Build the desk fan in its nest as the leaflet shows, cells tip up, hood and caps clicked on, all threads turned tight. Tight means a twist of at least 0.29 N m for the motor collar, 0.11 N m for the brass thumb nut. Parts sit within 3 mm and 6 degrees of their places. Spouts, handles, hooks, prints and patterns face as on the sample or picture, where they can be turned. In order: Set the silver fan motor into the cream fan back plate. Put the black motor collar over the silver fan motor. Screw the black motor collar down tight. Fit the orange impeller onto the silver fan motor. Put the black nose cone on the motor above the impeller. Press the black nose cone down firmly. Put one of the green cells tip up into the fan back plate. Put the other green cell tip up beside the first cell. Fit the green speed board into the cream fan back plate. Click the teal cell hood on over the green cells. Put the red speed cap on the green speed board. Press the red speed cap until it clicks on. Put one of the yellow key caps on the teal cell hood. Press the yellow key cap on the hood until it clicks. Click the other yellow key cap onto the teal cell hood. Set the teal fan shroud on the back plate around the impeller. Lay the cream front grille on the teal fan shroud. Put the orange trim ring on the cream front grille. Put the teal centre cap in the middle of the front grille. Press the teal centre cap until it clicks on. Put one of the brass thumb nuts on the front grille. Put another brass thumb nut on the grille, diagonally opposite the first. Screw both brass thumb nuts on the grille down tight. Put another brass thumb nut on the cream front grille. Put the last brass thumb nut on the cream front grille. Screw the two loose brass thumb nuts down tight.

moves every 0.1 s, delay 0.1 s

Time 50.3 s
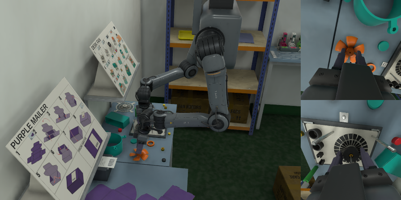C531 R488775642499600500406500465057e552702691 L482774581479598501502500600035e578704553

R500500500500451500500
R500500500500460499500
R500500500500471499500
R500500500500485500500
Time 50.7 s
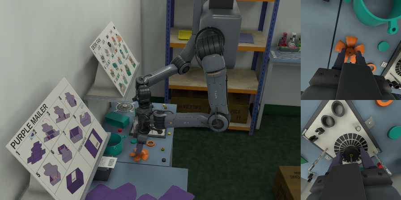C531 R488775642500600500449500414057e543698696 L482774581479598501502500600035e578704553

hold
hold
hold
hold
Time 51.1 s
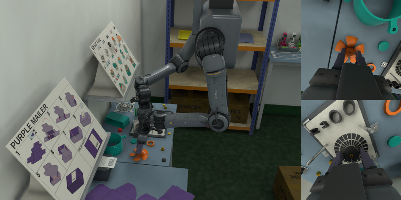C531 R488775642500600500457500410057e542698696 L482774581479598501502500600035e578704553

hold
R500500500500500500493
hold
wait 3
R500500500500500500493
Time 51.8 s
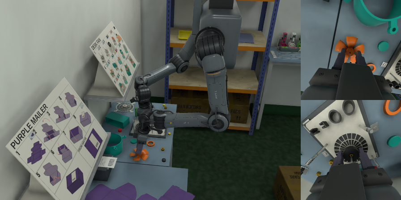C531 R488775642500600500457500410050e542698696 L482774581479598501502500600035e578704553

hold
R500500500500500500493
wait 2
R500500500500506500500
R500500500500516500500
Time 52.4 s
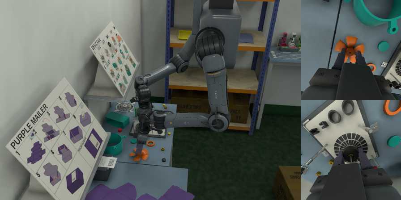C531 R488775642500600500456500410046e543698696 L482774581479598501502500600035e578704553

R500500500500529500500
R500500499500541500500
R500500500500548500500
R500500500500550500500
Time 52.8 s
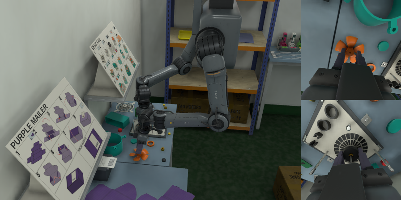C531 R488775642500600500418500443046e550701692 L482774581479598501502500600035e578704553

R500500500500550500500
R500500500500550500500
R500500499500550500500
R500500499500550500500
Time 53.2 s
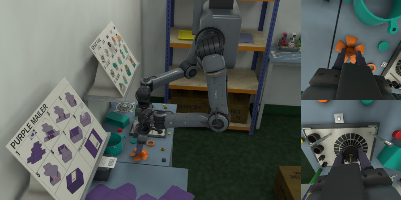C531 R488775642500600500402500517046e559704687 L482774581479598501502500600035e578704553

R500500500500549500500
R500500500500549500500
R500500500500550500500
R500500500500550500500
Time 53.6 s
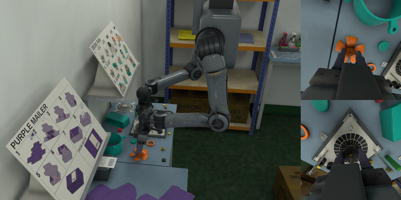C531 R488775642500600500441500581046e565705685 L482774581479598501502500600035e578704553

R499500500500550500500
R499500500500550500500
R499500500500549500500
R499500500500549500500
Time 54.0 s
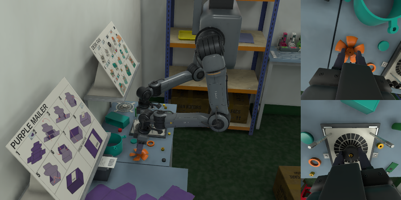C531 R488775642500600500515500599046e568706683 L482774581479598501502500600035e578704553

R499500500500550500500
R499500500500550500500
R499500500500550500500
R500500500500550500500
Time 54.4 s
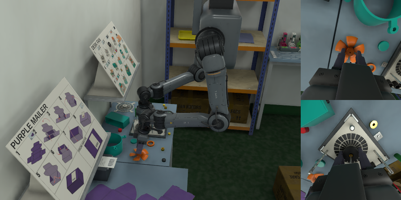C531 R488775642500600500580500561046e569705679 L482774581479598501502500600035e578704553

R500500500500550500500
R500500500500550500500
R500500500500550500500
R500500500500549500500
